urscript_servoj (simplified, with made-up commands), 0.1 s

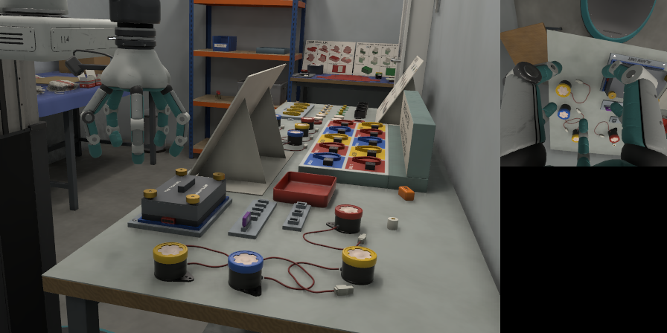R joints 32 25 128 -1 27 -77, 401 -214 981, 0 0 -100, 70 71 -1, 104, tips 0 -64 147, 55 -18 147, 34 47 147, -34 47 147, -55 -18 147. Torso joints 808. Base. Camera 761 -900 1168, -24 93 -28, 97 26 4
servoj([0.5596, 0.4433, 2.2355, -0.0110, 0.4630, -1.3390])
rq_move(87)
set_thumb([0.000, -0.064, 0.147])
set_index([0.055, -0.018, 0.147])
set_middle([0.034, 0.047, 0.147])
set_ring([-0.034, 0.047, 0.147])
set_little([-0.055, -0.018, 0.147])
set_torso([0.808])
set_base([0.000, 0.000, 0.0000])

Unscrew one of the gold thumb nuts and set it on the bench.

servoj([0.5409, 0.4138, 2.2708, 0.0079, 0.4574, -1.0841])
rq_move(117)
set_thumb([0.000, -0.057, 0.147])
set_index([0.044, -0.014, 0.147])
set_middle([0.027, 0.038, 0.147])
set_ring([-0.027, 0.038, 0.147])
set_little([-0.044, -0.014, 0.147])
